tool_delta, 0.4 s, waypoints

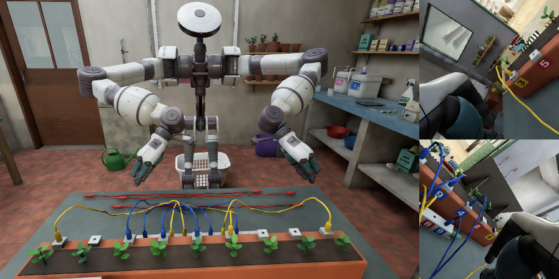R -250 434 658, -46 89 -7, -27 -21 -94, 2, tips 22 42 153, 24 75 155, 8 55 93. L 357 422 657, 47 88 -7, -31 24 92, 2, tips 22 -42 153, 24 -75 155, 9 -54 93. Base. Camera 602, 0 39 92, 100 0 0

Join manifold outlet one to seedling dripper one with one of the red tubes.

R442476588486455475499t500500500i500500500m500500500 L518564555513456526499t500501500i500500500m500500500 B500500500
